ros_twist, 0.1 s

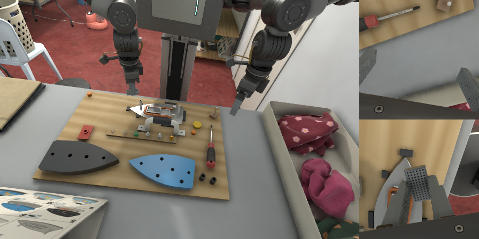R 406 -113 883, 0 0 -100, -88 -48 0, 26. L 451 300 964, 0 0 -100, -89 45 0, 110. Camera 937 119 1367, -66 -3 -75, -17 98 11

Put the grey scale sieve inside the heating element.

right_twist: {linear: {x: 0.027, y: 0.159, z: 0.012}, angular: {x: -0.02, y: 0.08, z: -0.64}}
right_gripper: {position: 0.020}
left_twist: {linear: {x: 0.000, y: 0.000, z: 0.000}, angular: {x: 0.00, y: 0.00, z: 0.00}}
left_gripper: {position: 0.110}
